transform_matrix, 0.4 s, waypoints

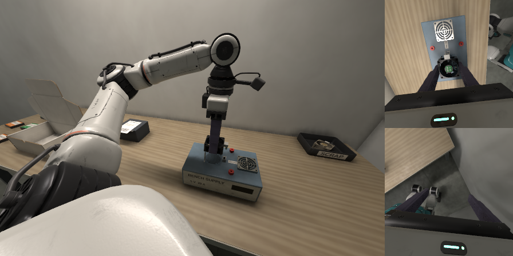R 397 -314 306, 0 0 -100, 0 -100 0, 128. L 377 306 147, 0 0 -100, -78 -62 0, 59. Base. Head 54 30. Camera 123 74 400, 50 70 -50, 81 -58 0
right matrix: 1.000 0.001 -0.001 0.397 0.001 -1.000 0.000 -0.314 -0.001 0.000 -1.000 0.306; gripper: 0.128
left matrix: 0.624 -0.782 -0.002 0.377 -0.782 -0.624 0.003 0.306 -0.003 0.000 -1.000 0.147; gripper: 0.059
base: 0.000 0.000 0.000
head: 0.951 0.528

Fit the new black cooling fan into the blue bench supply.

left matrix: 0.623 -0.782 -0.002 0.377 -0.782 -0.623 0.003 0.305 -0.003 0.000 -1.000 0.138; gripper: 0.053
